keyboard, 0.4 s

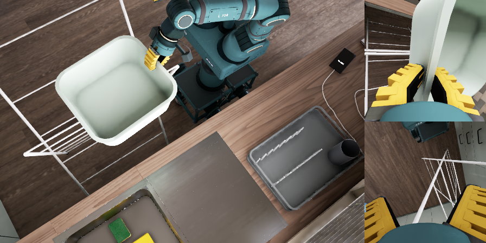R -74 1059 990, 0 100 0, 37 0 -93, 87. L -48 933 569, -40 85 -33, -66 -52 -54, 4. Camera 2365, 4 93 37, 100 -5 0

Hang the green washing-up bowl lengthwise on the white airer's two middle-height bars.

L> a71 w67 e1 x4
